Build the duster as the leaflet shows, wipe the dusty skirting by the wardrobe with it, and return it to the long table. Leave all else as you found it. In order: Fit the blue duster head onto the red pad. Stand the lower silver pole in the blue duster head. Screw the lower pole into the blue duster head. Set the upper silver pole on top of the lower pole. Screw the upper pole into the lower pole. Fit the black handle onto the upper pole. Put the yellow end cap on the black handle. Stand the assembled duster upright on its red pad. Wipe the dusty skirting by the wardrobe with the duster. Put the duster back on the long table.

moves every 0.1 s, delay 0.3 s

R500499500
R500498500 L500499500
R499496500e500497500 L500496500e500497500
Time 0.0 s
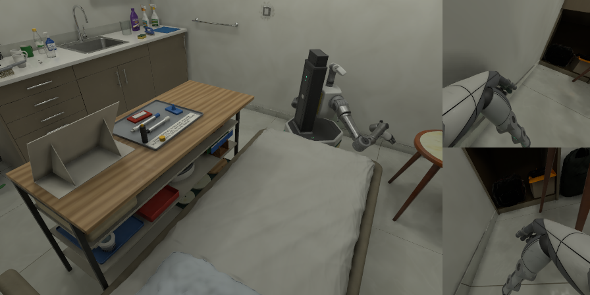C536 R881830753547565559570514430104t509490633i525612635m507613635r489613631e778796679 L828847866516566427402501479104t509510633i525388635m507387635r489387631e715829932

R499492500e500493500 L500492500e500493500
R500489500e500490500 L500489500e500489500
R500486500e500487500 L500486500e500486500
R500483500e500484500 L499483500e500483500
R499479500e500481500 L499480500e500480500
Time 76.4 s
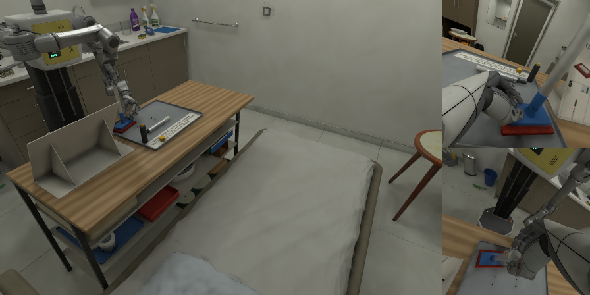C536 R355633585522597486421526555034t514526634i525576636m506576635r489576631e298572530 L359689595482557420403501523010t516463634i526437635m507436635r489457571e296677714

R500499497499440501500t501507501i500493500m501493501e508475513
R500499498499449501500t502509500i500493499m500490500r500495500
R500500498499461500500t501505500i500495500m500495500r500495500e501496502 Lm498485506
R500500498499477500500t500505499i499495499m500499499r500494500
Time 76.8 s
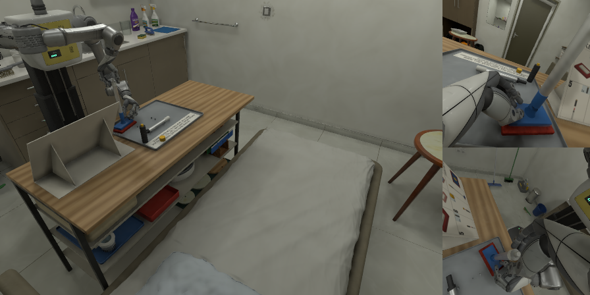C536 R355632585525596507407526475027t515529635i525571636m507573636r489572631e302565535 L359689595482557420403502523010t516463634i526437635m507436636r489457571e296677714

Rt502521492i498486495m500496497r500493500
R500501500500509500500t504536484i497478491m499491496
R500500501500523500500t504534485 Lm498486505
R499500501500539500500t504534485i497477491
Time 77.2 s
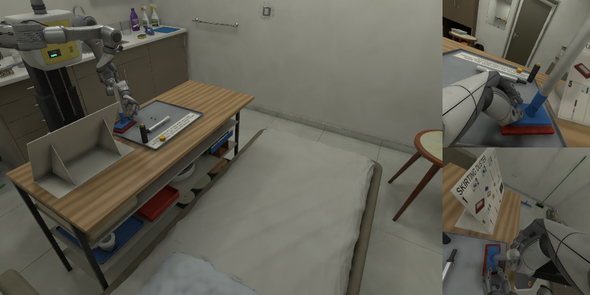C536 R355632585520597515423526442019t516533634i525568636m507567634r489565632e302564536 L359689595482557420403502523010t516463634i526437635m507436636r489457571e296677714

R499500501500553500500t503532486r500499500e498498498
R499500501500560500500t503529488i496481493m500497499
R500500501501562500500t502525490i496483494m501500500
R500500500501562499500t501521493i496485495m501502501
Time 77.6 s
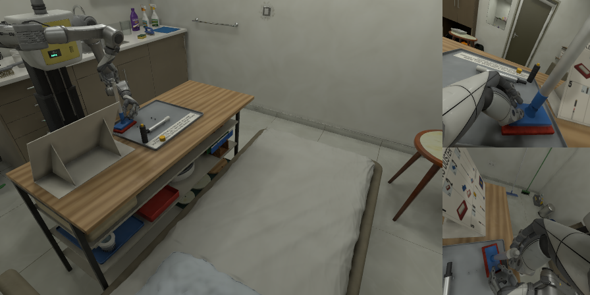C536 R355632585525597503404526487014t516535634i527568636m506562633r489563631e302564536 L359689595482556419403502523010t516463634i526437635m507436636r489457571e296677714

R500500500501562499500t501518494i497487496
R499500500501562500500t501516495i497488496m501503501
R500500500501562500500t500514495e479492481
R500501500501561500500t500514496i498488497
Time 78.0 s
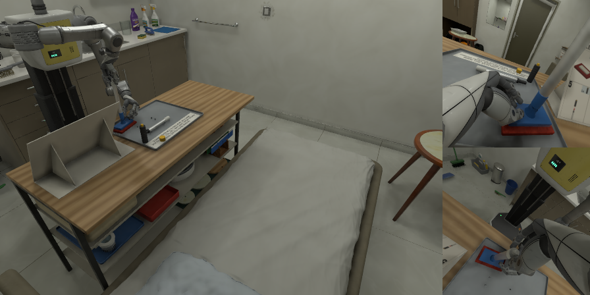C536 R356633585519596481429527565015t516534634i526569636m506562633r489562631e298564531 L359689595481556419403501523010t516463634i526437635m507436635r489457571e296677714

R500501500501562500500t500516495i497485495e479484485
R500501500501562500500t501521493i497483494m500501501
R500501500501562500500t501521493
R500501500501561500500t501521493
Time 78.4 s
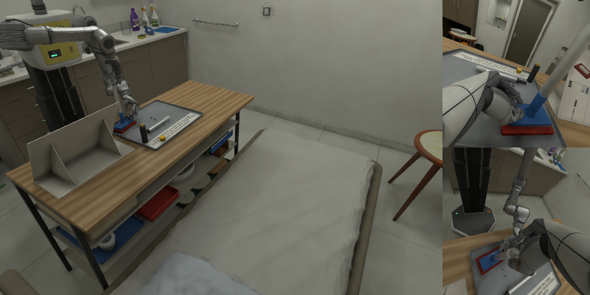C536 R356633585498596473506527596015t516534634i526569636m506562633r489562631e289559524 L359689595482556419403502523010t516463634i526437635m507436635r489457571e296677714

R501500500500559499500t501521493i497485495m501502501e491482499
R501500501500559499500t501520493
R501501501500561500500t501520493
R501501500501562500500t501519494
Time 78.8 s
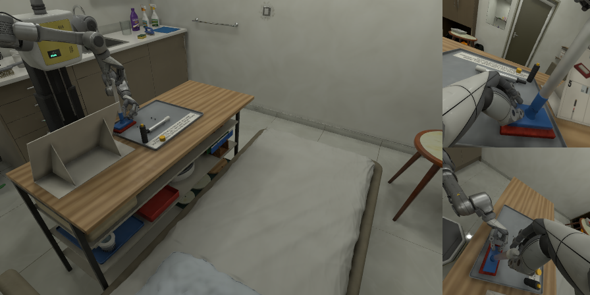C536 R355633584478596484578527557015t516534634i526568636m506562633r489562631e284551522 L359689595482557420403502523010t516463634i526437635m507436635r489457571e296677714

R500501499500562499500t500519494e512498510
R500501499500562500500t500519493
R500501500500561500500t500519494e521493521
R500501500499562500500t500519494
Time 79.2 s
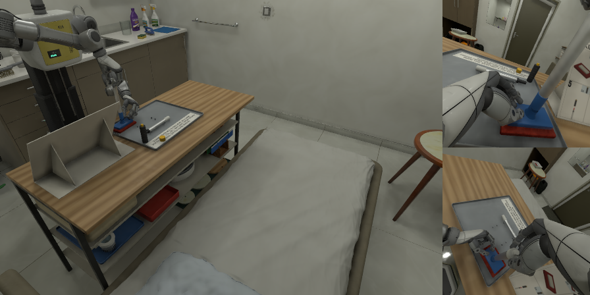C536 R355633584475597507593526476015t516534634i526568636m506562633r489562631e286550524 L359689595482557420403502523010t516463634i526437635m507436635r489457571e296677714

R499501500499562501500t500518494i497486495
R499501500500553501500t500508498i498493498m500501500
R499501501500541500500t500499500i500499500m500499500 Lm498489505
R500501501499525500500i500499500m500500499r500501500e509497511
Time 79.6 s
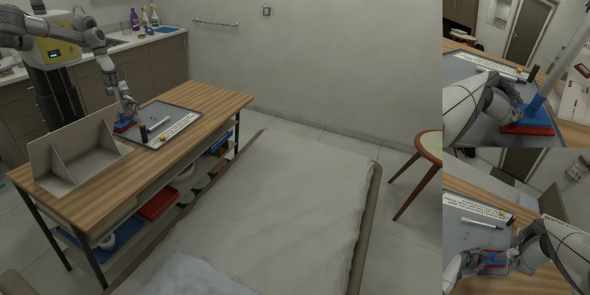C536 R355633584489597524541526412015t516534634i526569636m506563633r489562631e294548532 L359689595482557420403502523011t516463634i526437635m507433636r489457571e296677714

Rt500499500i500500499m500501500 Lm498490505
Rt500499500i500501500m500501500r500502500 Lm498491504
Rt500498500i500501500m500502500r500503500
Rt499495500i499505500m501507501r500507500 Lm498492504
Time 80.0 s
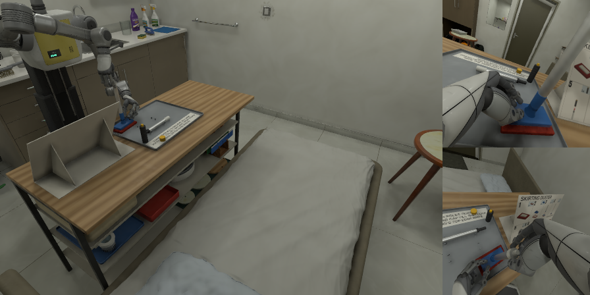C536 R355633584499597525504525403018t516533634i527570636m506564633r489563631e297547536 L359689595482557420403502523011t516463634i526437635m507433636r489457571e296677714

R501500501501499500500t499494500i498506499m501512502r500511500
R501500501501490500500m501512502r500510500 Lm498493504
R501500500500477500500i499501500m500506502
R502500500500460500500m500501501 Lm498493504
